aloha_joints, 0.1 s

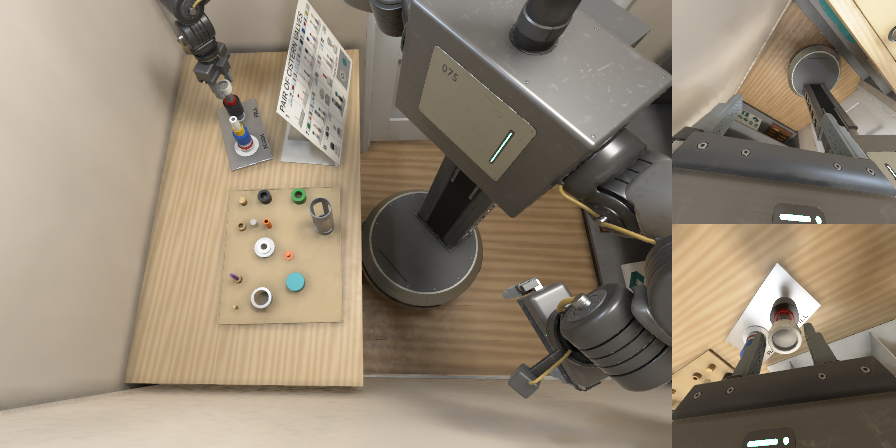R joints 71 83 -85 87 -76 -1 151, 367 -647 165, 0 0 -100, -84 -54 0, 54. L joints -12 138 38 141 -58 46 161, 304 317 471, -11 0 -99, -23 -97 3, 110. Torso joints 825. Base. Camera 530 178 1045, -17 -29 -94, -79 62 -5
[-0.214, 2.410, 0.668, 2.457, -1.009, 0.808, 2.814, 1.00, 1.233, 1.456, -1.481, 1.520, -1.323, -0.025, 2.631, 0.49, 0.825, 0.000, 0.000, 0.000]

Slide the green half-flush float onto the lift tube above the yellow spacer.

[-0.213, 2.408, 0.667, 2.457, -1.009, 0.808, 2.813, 1.00, 1.262, 1.465, -1.457, 1.534, -1.377, -0.025, 2.637, 0.53, 0.825, 0.000, 0.000, 0.000]
